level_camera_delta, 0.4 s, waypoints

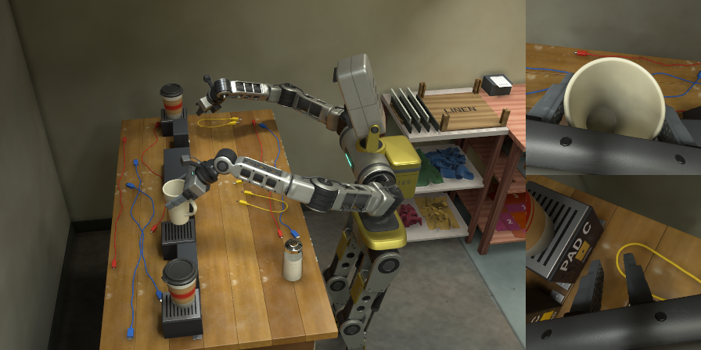R -249 1230 2006, -46 77 44, 69 0 72, 24. L -270 1093 1303, -79 62 1, 1 0 100, 79. Base. Camera 2411, 0 61 79, 100 0 0

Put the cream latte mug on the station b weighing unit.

R500499500500501500500 L490538498500500500498 B499500500
